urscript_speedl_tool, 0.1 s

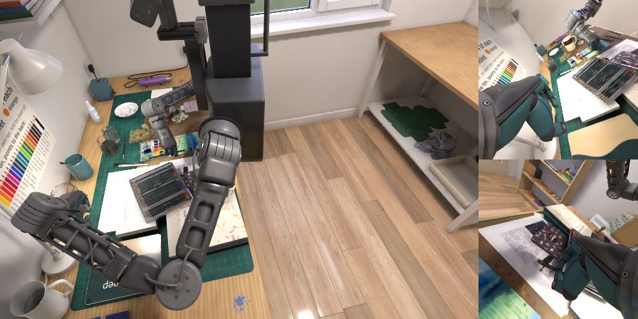R -332 856 810, 1 100 0, 46 -1 -89, 0, tips 17 36 106, 19 54 108, 6 45 63, -10 42 56. L -491 692 406, 2 100 0, 34 -1 -94, 5, tips 18 -32 106, 18 -62 108, 6 -43 74, -10 -40 66. Base. Camera 1678, -3 75 67, 100 5 0

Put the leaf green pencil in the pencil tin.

speedl(in_tool([-0.124, 0.184, -0.015, -0.03, -0.02, -0.11]), a=5) # right
rq_move(255) # right
set_thumb([0.000, 0.000, 0.000]) # right
set_index([0.000, 0.000, 0.000]) # right
set_middle([0.000, 0.000, 0.000]) # right
set_ring([0.000, 0.000, 0.000]) # right
speedl(in_tool([0.000, 0.000, 0.000, 0.00, 0.00, 0.00]), a=5) # left
rq_move(241) # left
set_thumb([0.000, 0.000, 0.000]) # left
set_index([0.000, 0.000, 0.000]) # left
set_middle([0.000, 0.000, 0.000]) # left
set_ring([0.000, 0.000, 0.000]) # left
set_base([0.000, 0.000, 0.00])
